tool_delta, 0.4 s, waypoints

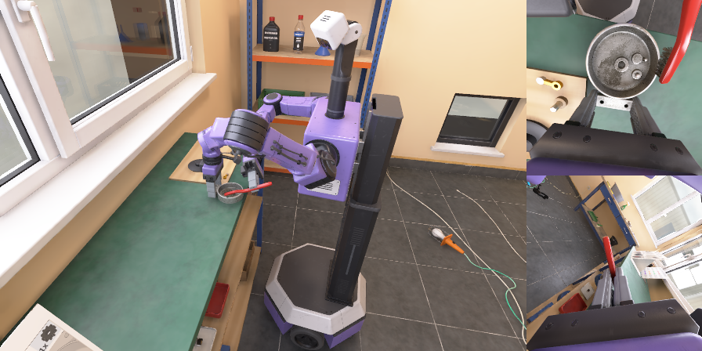R -19 636 855, 6 16 -99, -36 -92 -17, 8. L -167 685 905, -1 100 0, -18 0 -98, 57. Base. Camera 1528, 1 57 82, 100 -2 0

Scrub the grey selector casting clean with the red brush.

R522490497500499501492 L500500501500501500490 B500500500
